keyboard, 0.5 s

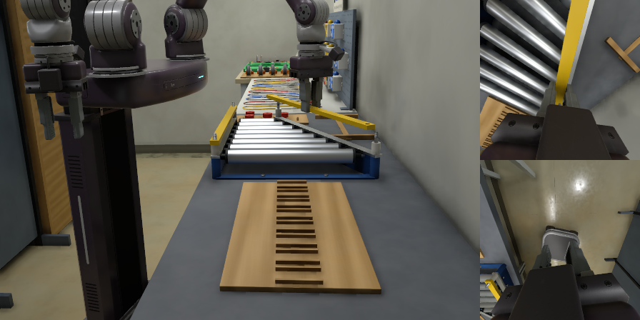R -324 178 826, 0 100 0, -100 0 -8, 40. L 169 204 1149, 0 100 0, 93 0 37, 19. Base. Camera 325, -1 28 96, 100 3 0

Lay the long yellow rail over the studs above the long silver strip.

L> d21 f7 w10 x19
